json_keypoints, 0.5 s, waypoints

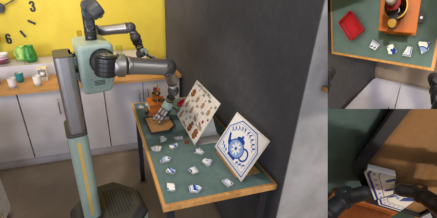R 498 75 21, -20 26 -94, -84 -54 3, 31, tips 0 -25 129, 23 103 129, 0 23 131, -23 103 129. L 493 358 325, 28 -21 -94, -93 16 -32, 126, tips 0 76 145, 23 -103 129, 0 -74 147, -23 -103 129. Base. Camera -146 -1482 903, 34 83 -44, 92 -39 -3
{"right": {"points": [522.9, 43.0, 133.8, 519.8, 88.4, 19.9, 477.1, 60.9, 21.4], "thumb": [0.0, -25.0, 128.9], "index": [23.0, 103.2, 128.7], "middle": [0.0, 23.5, 131.0], "ring": [-23.0, 102.7, 129.1]}, "left": {"points": [459.5, 383.1, 436.7, 425.2, 369.0, 301.2, 561.8, 346.1, 347.8], "thumb": [0.0, 75.6, 145.0], "index": [23.0, -102.8, 129.1], "middle": [0.0, -74.1, 146.5], "ring": [-23.0, -102.8, 129.1]}, "base": [0.0, 0.0, 0.000]}

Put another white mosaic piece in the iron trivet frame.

{"right": {"points": [511.7, 17.2, 154.9, 515.9, 65.7, 40.4, 460.7, 30.1, 42.1], "thumb": [0.0, -32.8, 129.3], "index": [23.0, 102.9, 129.0], "middle": [0.0, 30.3, 131.0], "ring": [-23.0, 104.1, 127.5]}, "left": {"points": [459.5, 383.2, 436.7, 425.2, 369.2, 301.2, 561.8, 346.3, 347.7], "thumb": [0.0, 75.7, 144.9], "index": [23.0, -102.7, 129.2], "ring": [-23.0, -102.7, 129.2]}, "base": [-0.1, 0.3, 0.000]}
